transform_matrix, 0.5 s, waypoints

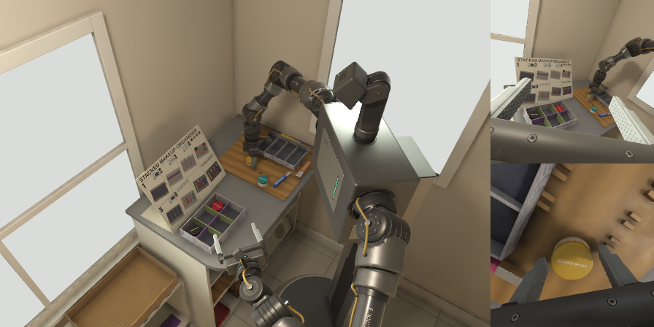R 292 -605 33, 0 0 -100, -8 100 0, 70. L 435 115 425, 18 -98 -7, -98 -19 8, 110. Base. Camera 479 778 1381, -8 -71 -70, -99 11 0
right matrix: -0.997 -0.078 -0.002 0.292 -0.078 0.997 0.000 -0.605 0.002 0.000 -1.000 0.033; gripper: 0.070
left matrix: 0.095 -0.978 0.185 0.435 -0.053 -0.190 -0.980 0.115 0.994 0.083 -0.070 0.425; gripper: 0.110
base: 0.000 0.000 0.000

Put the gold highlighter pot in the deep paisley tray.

right matrix: -0.996 -0.086 -0.002 0.293 -0.086 0.996 0.000 -0.605 0.002 0.001 -1.000 0.032; gripper: 0.042
